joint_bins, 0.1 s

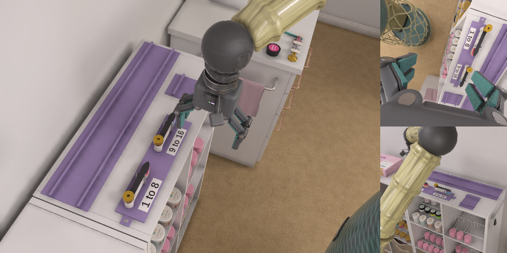R joints 146 18 59 116 138 66 145, 530 63 192, 0 0 -100, 95 30 0, 112. Torso joints 557. Camera 289 515 862, 33 -51 -79, -77 -63 9

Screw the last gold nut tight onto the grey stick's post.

done
